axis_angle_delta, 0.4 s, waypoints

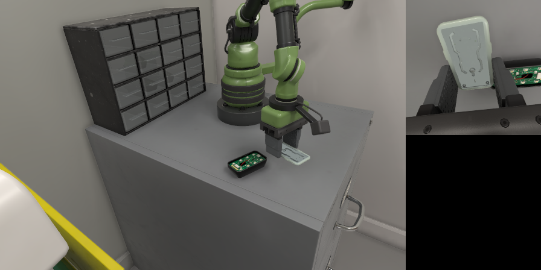R 306 -61 64, 0 1 -100, 23 -97 -1, 46. Camera 730 -386 404, -82 26 -50, 35 93 -8

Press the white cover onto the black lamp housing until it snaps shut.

position: -1.3 -4.8 0.3; rotation: 0.00 0.00 1.00 41.6; gripper: 4.4
